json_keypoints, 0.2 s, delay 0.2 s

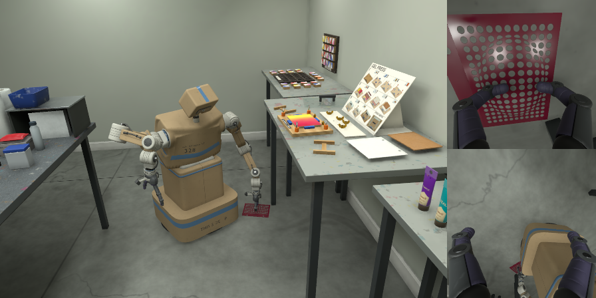R 397 -431 537, -14 0 -99, -98 -12 14, 126, tips 0 -87 138, 0 87 138. L 203 413 2, -7 7 -99, -68 72 10, 43, tips 0 32 130, 0 -28 130. Base. Camera 1831 -901 1412, -77 50 -40, 56 83 -6
{"right": {"points": [413.9, -430.4, 656.1, 469.3, -422.0, 527.2, 325.6, -439.2, 547.2], "thumb": [0.0, -87.3, 137.7], "index": [0.0, 87.2, 138.2]}, "left": {"points": [211.4, 403.7, 121.3, 181.6, 435.4, 5.1, 224.8, 389.9, -1.3], "thumb": [0.0, 31.7, 130.2], "index": [0.0, -28.0, 129.9]}, "base": [0.0, 0.0, 0.000]}

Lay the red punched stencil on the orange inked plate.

{"right": {"points": [414.0, -430.3, 656.2, 469.3, -421.9, 527.4, 325.6, -439.1, 547.4], "thumb": [0.0, -87.9, 137.9], "index": [0.0, 87.4, 138.1]}, "left": {"points": [229.0, 411.1, 119.3, 196.9, 445.3, 3.5, 244.1, 395.5, -3.7], "thumb": [0.0, 31.8, 130.3], "index": [0.0, -34.4, 132.9]}, "base": [-0.1, 0.0, 0.000]}
